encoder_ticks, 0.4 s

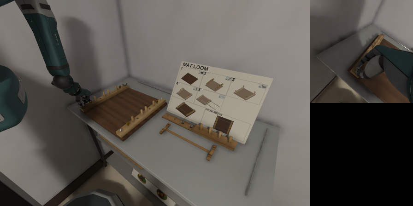R joints -45 62 125 -41 33, 340 321 61, -22 25 -94, 94 31 -13, 5, tips 9 33 123, 17 61 125, 6 44 65. Torso joints 797. Base. Camera 194 -486 526, 55 61 -57, 73 -69 -4
1540,2758,3466,1587,2428,5,9,33,123,17,61,125,6,44,65,797,0,0,2048

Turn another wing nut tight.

1551,2805,3495,1441,2622,3,15,34,123,16,60,124,6,44,69,797,0,0,2048
